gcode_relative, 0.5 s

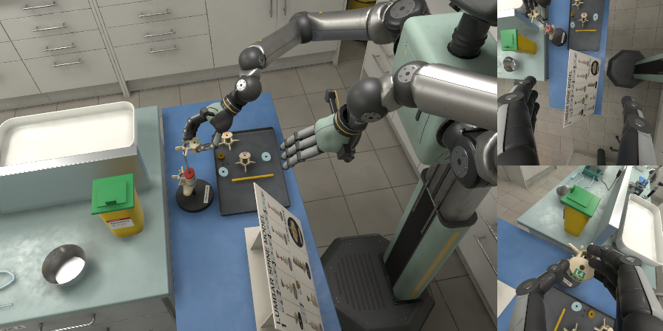R 690 -138 311, 74 19 -65, 48 -82 30, 28, tips 0 -25 145, 23 19 146, 0 21 146, -23 27 147. L 394 146 541, 25 -26 -93, -97 -4 -25, 126, tips 0 76 145, 23 -74 147, 0 -74 147, -23 -74 147. Base. Camera 572 718 1274, -3 -61 -79, -99 10 -4

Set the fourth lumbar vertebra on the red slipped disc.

T1 G91 G1 X64.4 Y-2.2 Z2.7 A-0.1 B0.2 C-8.1 S13.4
T2 G91 G1 X0.3 Y0.3 Z-0.1
